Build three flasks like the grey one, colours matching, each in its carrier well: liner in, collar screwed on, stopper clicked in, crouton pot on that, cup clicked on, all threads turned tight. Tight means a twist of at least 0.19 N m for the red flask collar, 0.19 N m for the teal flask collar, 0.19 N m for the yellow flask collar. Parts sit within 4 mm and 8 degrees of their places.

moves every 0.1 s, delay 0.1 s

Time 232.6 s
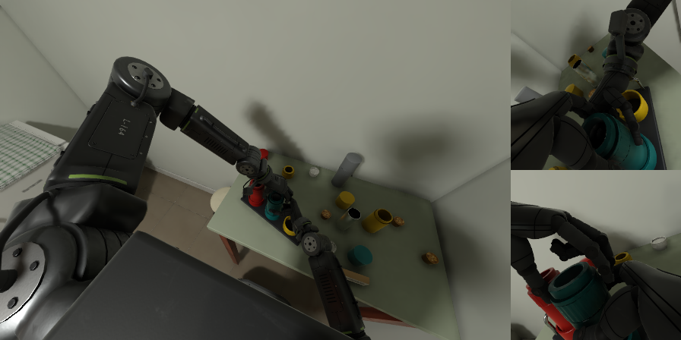C552 R519647326416534542545500589051t513506604i520569605m506571605r491536547l482535543e557628213 L518637326499600499401499511068t513501605i520421605m505421606r491467555l482467550e441544332 E523552

L498498503502468499500
L499499502502459500500
L501499501501448499500i500501500e489546491
L502498500501445499500
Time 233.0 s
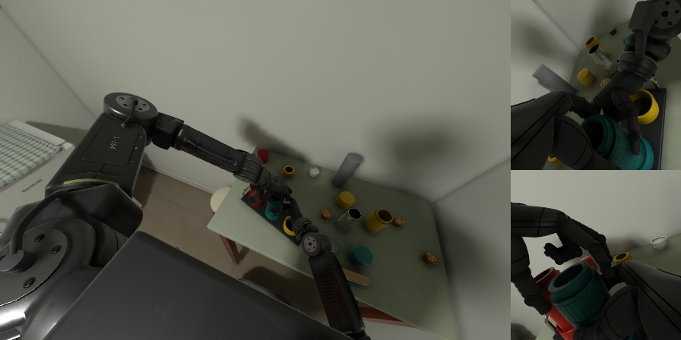C552 R519647326416535542545500589051t513507604i520569605m506571605r491536547l482535543e558628213 L519637325499600499401499485068t513501605i520421605m505421606r491467555l482467550e431559329 E523552

L502498500502449498500t500493500i500504500m500503499r500500499l501500499
L501498500502464499500t500498500i500502500r500499500l501500500
L501498499501479499500t500496500i500503500
Lt500501499i500499500
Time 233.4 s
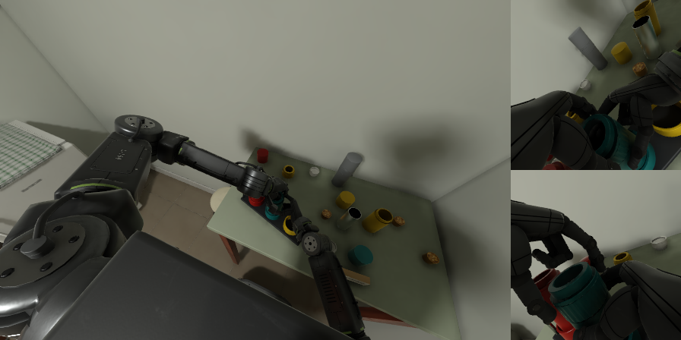C552 R519647326416534542545500589051t513507604i520569605m506571605r491536547l482535543e557628213 L519637326500600500426499433061t513497605i520424605m505423605r491466555l482467550e431569327 E523552

Li500499500
hold
hold
Rt503532494 L499500498t500497500i500501500m500502500
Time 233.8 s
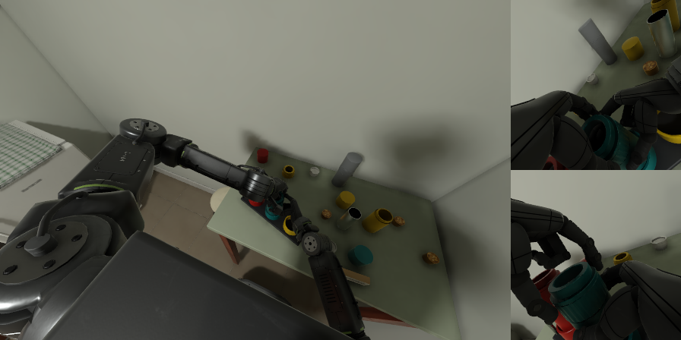C552 R519647326416534542545500589051t513507604i520569605m506571605r491536547l482535543e557628213 L519636326500600500432500427062t513498604i520423605m505424605r491466556l482467550e432571327 E523552

Lt500493500i500505500m500505500
L498500498m500505500
Lt500494500i500505500m500505500
Lt500492500i500503500m500503500
L500500498500503500500t501478498i499510500m500510499r500500498l500500498
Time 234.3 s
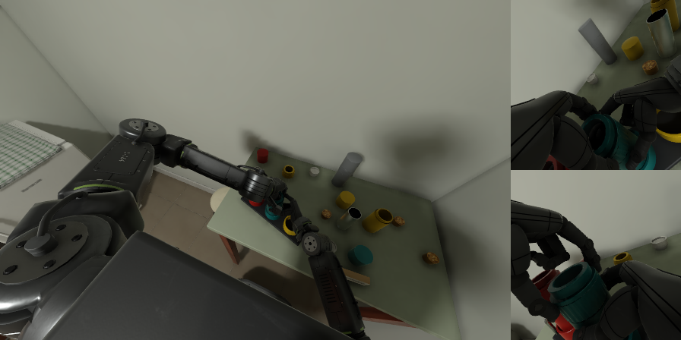C552 R519647326416534542545500589051t513506604i520569605m506570605r491536547l482535543e557628213 L518636326500600500431500427055t513494604i520427605m505427605r491466556l482467550e431571327 E523552

L500500499500512500500t502465493i498517499m500517497
L500500499500524500500t503462490i498520498m500520496r500500498
L500500499500541501500t502462489i498521497m500520495r500500498l501500498e488475502
L499500499500553501500r500500498
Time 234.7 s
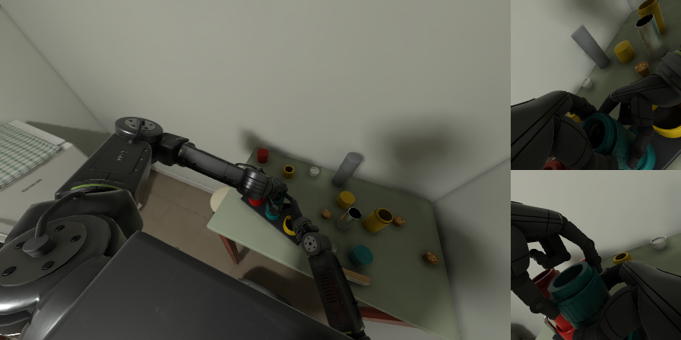C552 R519647326416534542545500589051t513506604i520569605m506570605r491536547l482535543e557628213 L518637326500600500422500437051t514491605i520427605m505427605r491466554l482467548e430569327 E523552

L500500500500552500500m500520495r500500498l500500498e503457508
L500500501500545499500r500500498l500500498
L500500500499536499500
L500500500499532499500r500500498l500500498
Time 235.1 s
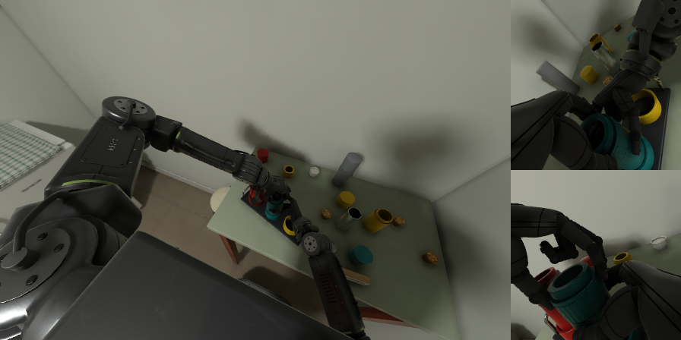C552 R519647326416535542545500589051t513506604i520569605m506570605r491536547l482535543e557628213 L518637326499600500401499485051t512491605i520428605m504427605r492466551l482467546e430559329 E523552

L500500501500529500500e539452508
L501500502501528500500t504462489r500499498l500499498
L501500503501527500500
L501500501501527500500
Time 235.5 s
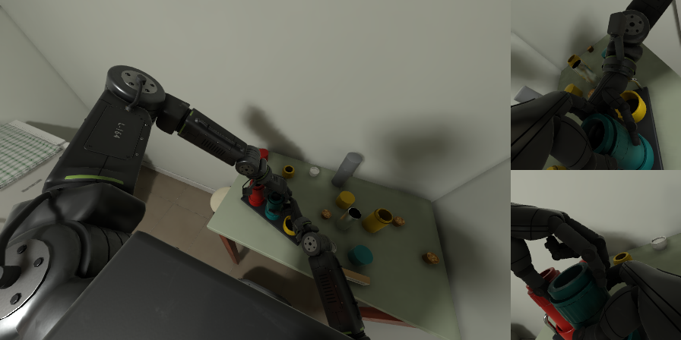C552 R519647326416534543545500589051t513506605i520569605m506570605r491536547l482535543e557628213 L518637326499600500401499516051t513491605i520428605m504428605r492466549l482466544e438545331 E523552

L500500499499528499500t501462489m501519496r500499499l500499499
L500500499499529499500e496529499
L500500499499531499500
L501500499499534500500
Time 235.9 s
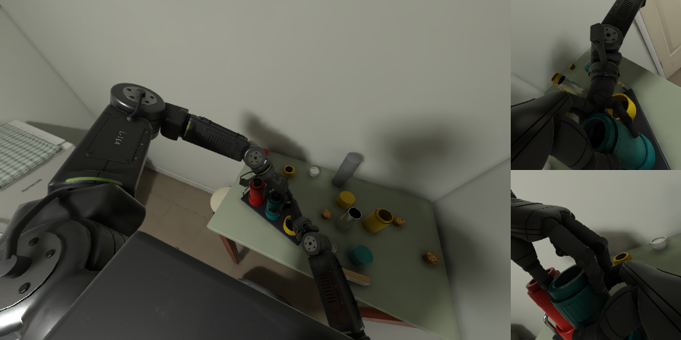C552 R519647326416535543545500589051t514506605i520569605m506570605r491536547l482535543e557628213 L518637327500600500410499543051t515491605i520428605m505428605r492465548l482465543e436553331 E523552

L501500499499535500500t500462489r500499499
L501499499499535500500
L501499498500532500500
L501500498500529500500e521507502
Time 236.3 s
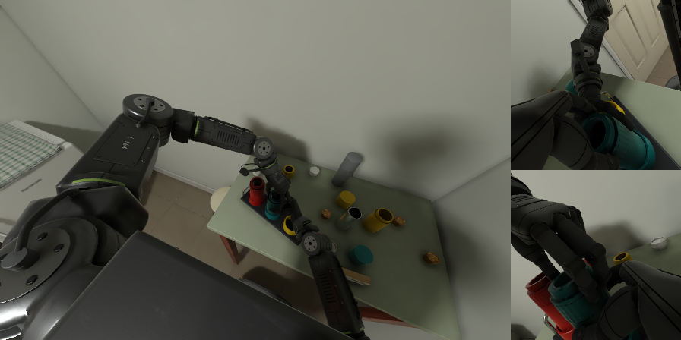C552 R519646326416535543545500589051t514506605i520569605m506570605r491536547l482535543e556628213 L518636327500600500430500572051t514491605i520428605m505428605r492464547l482465543e439559331 E523552

L501500498500525500500
L501500498500522500500
L501500499500515500500
Lt499462489
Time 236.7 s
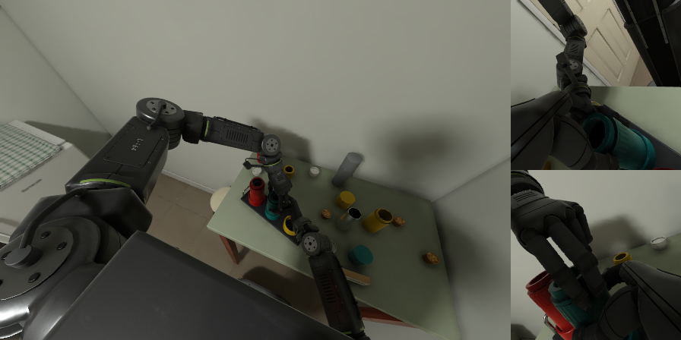C552 R519647326416534543545500589051t514506605i520569605m506570605r491536547l482535543e557628213 L519637327500600500451500587051t514491605i520428605m505428605r492464547l482465543e445561332 E523552

hold
hold
hold
L500500498500523501500
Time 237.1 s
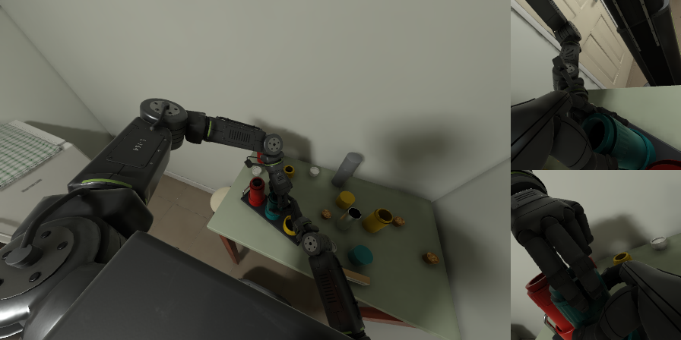C552 R519647326416534543545500589051t514507605i520569605m506570605r491536547l482535543e557628213 L519637327500600500456500590051t513491605i520428605m505427605r492464547l482465543e446561332 E523552

L501500498500541501500e539499501
L501499498500542501500
L502499499
hold
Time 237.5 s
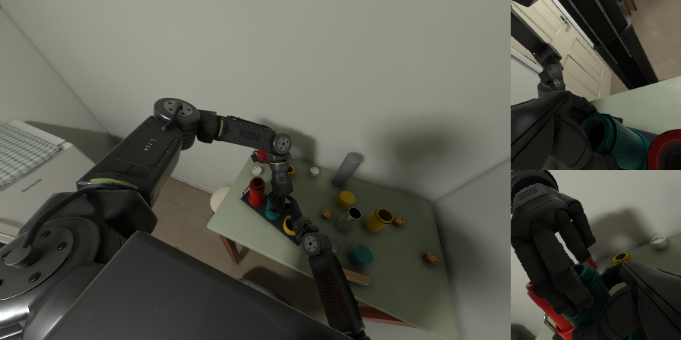C552 R519647326416534543545500589051t514506605i520569605m506570605r491536547l482535543e557628213 L519637326500600500487500599051t513491605i520428605m505427605r492464547l482465543e454561332 E523552

L500499499500506500500
L499500499500503500500
hold
hold
